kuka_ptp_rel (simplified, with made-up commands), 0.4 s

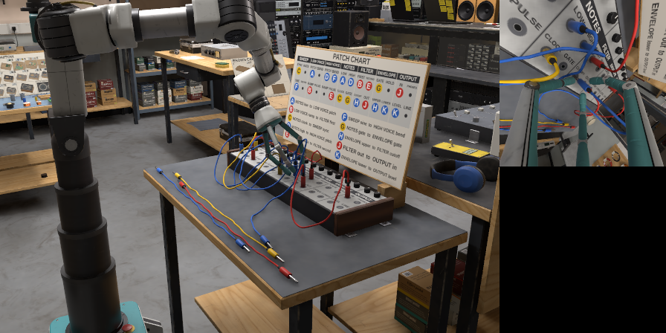R joints 98 19 -126 82 -109 80 -48, 611 -204 104, 27 -53 -81, 37 -72 59, 33, tips 0 -24 200, 19 11 199, -19 11 199. Torso joints 453. Base. Camera -19 -1448 607, 34 88 -34, 93 -37 -2

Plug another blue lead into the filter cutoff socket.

PTP_REL {A1 0.34, A2 7.98, A3 3.69, A4 -1.34, A5 9.01, A6 -6.24, A7 -11.94}
GRIP(31.8)
SET_thumb({thumb_x 0.0, thumb_y 1.0, thumb_z -0.5})
SET_torso({t1 1.1})
